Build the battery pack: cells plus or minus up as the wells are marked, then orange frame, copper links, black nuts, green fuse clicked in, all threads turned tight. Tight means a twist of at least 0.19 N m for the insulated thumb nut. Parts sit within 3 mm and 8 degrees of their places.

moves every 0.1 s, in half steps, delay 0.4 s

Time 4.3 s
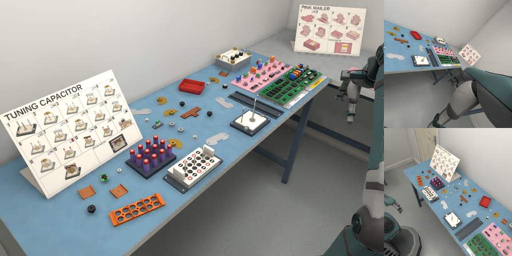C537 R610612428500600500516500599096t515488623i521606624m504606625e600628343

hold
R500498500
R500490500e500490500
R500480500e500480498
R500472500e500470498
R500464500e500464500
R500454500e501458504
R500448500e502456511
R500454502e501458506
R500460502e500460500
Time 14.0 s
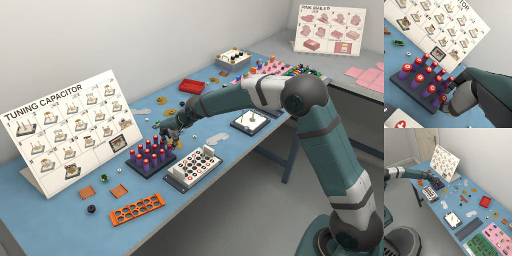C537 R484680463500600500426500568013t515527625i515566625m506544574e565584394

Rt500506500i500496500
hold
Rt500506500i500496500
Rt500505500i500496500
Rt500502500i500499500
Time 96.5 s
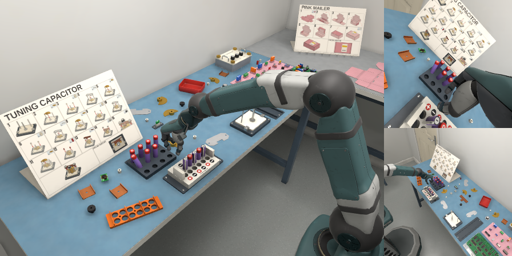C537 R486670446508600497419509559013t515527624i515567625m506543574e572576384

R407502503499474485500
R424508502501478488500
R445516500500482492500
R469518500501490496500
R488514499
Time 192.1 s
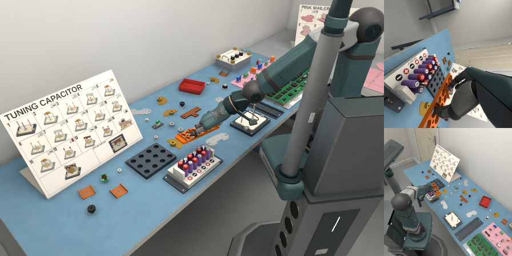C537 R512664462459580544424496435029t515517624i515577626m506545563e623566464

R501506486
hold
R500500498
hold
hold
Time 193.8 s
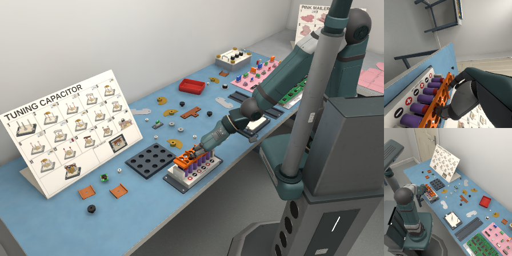C537 R511673447454580537433495426029t515517624i515577626m506545563e612567462

hold
Rt501509499i501491499
Rt501500500i500499500
Rt500498500i500502500
Rt500496500i500504500
Ri500504500
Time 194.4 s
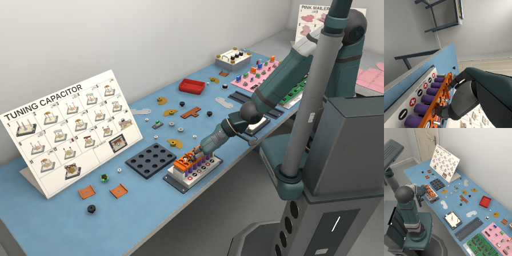C537 R510676447454580537433495426029t515517624i515577626m506545563e610567461

Rt500497500m500500501
Ri500501500m500499505
Rt500499500m500498507
R500494500m500499508
R502484502m500500506
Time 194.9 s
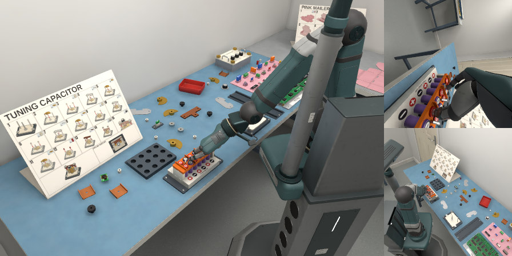C537 R510676447454580537433495426035t515513625i515581626m506545563e610567461

R504472511500502500500i500499500
R504462528500506500500m500500502
R508466551500512498500
R512478576500520498500m500500501
R517490594500524500500
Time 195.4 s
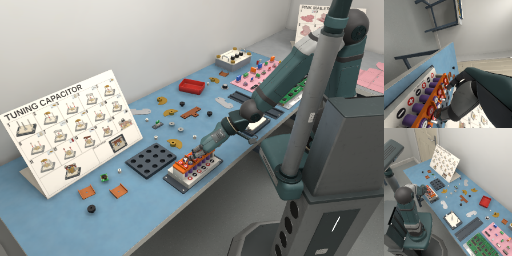C537 R511674447454580538432496426036t515512625i515582626m506543572e611567462

R519496604500528500500
R517498610500530498500
R516500614500530498500
R518500614500530498500
R520500615500530498500
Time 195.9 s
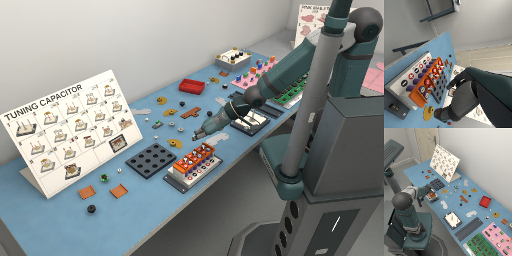C537 R514668465461581544422496438035t515512625i515581626m506543574e621566464

R520500617500530498500
R518500616500530500500
R520500617500530500500
R522500617500530498500
R522500617500528498500
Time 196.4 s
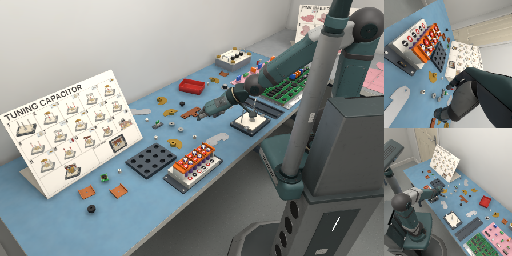C537 R520667494476582552407497462035t515512625i515581626m506543574e623566464

R520500617502528500500
R520502615500526500500
R522500615500526498500
R522500615500524498500
R522500615500524500500
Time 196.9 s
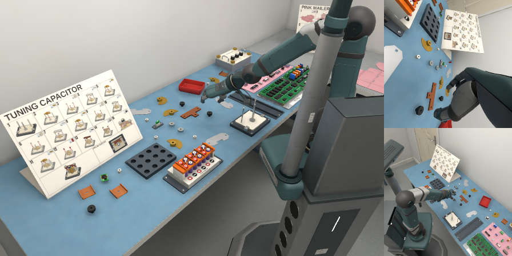C537 R525667523491582556401497488035t515512625i515581626m506543574e618566466

R522502615500522500500
R522500615500520500500
R522500615500520500500
R522500615500518500500
R523502613500518500500
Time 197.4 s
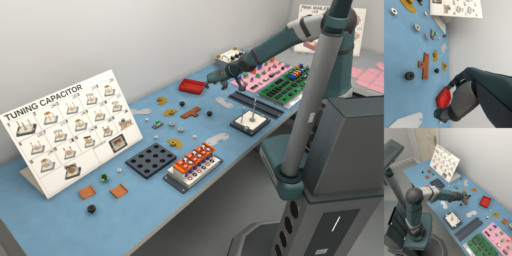C537 R530667553505583556401498511035t515512625i515581626m506543574e609568475

R523502613500516500500
R523500613500516500500
R523500613500516500500
R523502611500514500500
R521502611500512500500
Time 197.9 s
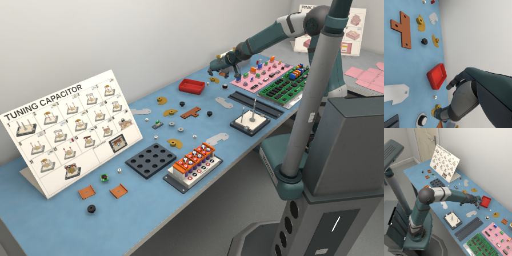C537 R536667583515583553404499529035t515512625i515581626m506543574e602573489

R521500611500512500500
R521500611500512500500
R522502609502512500500
R521506605502510500500
R517518592500508500500
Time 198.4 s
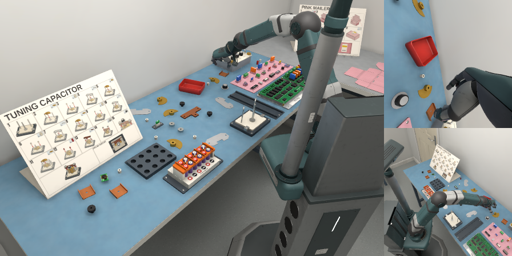C537 R542667612523584549409500542035t515512625i515581626m506543574e598582506

R514534570500506500500
R509550545502504500500
R504562521
R501558506
R500542500
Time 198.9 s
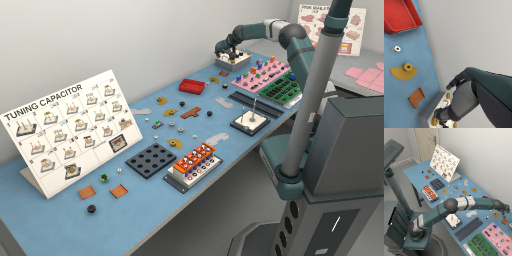C537 R547670639527584546413501550035t515512625i515581626m506543574e595598524

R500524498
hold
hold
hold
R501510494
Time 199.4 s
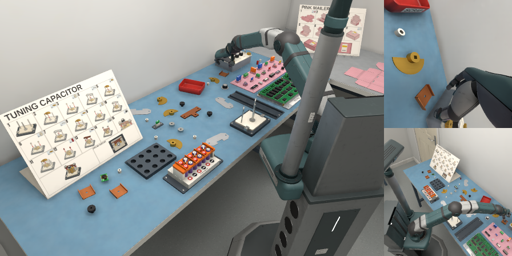C537 R548683643528584546414500551035t515512625i515581626m506543574e594607531

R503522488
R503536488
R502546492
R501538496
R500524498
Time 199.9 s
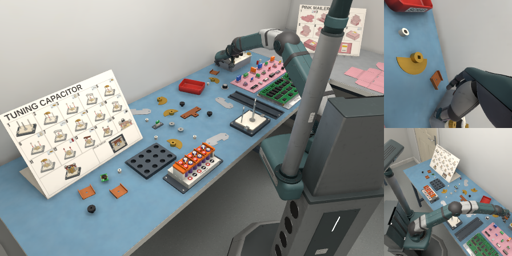C537 R548686642528584547414500551035t515512625i515581626m506543574e593607531

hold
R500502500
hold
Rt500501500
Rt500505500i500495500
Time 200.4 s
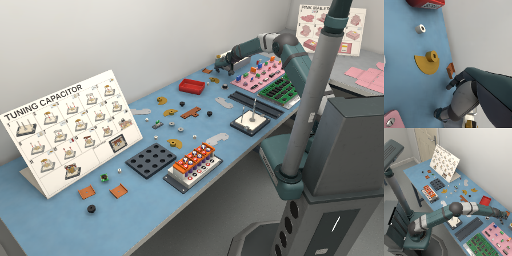C537 R549694641528584547414500551035t515512625i515581626m506543574e593609532

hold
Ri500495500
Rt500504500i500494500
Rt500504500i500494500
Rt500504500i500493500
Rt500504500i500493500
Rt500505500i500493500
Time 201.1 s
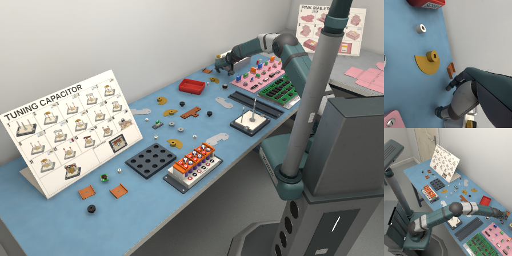C537 R549694641528584547414500551029t515516625i515577626m506543574e593610532

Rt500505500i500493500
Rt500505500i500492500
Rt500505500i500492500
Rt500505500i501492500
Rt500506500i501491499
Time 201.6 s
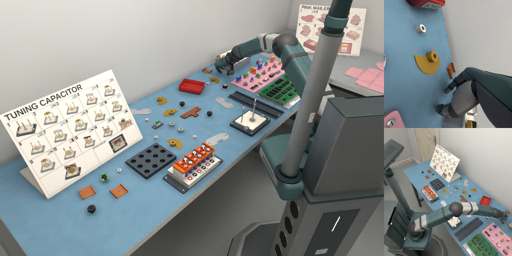C537 R549694641527584547414500551018t515522625i515567626m506543574e593610532

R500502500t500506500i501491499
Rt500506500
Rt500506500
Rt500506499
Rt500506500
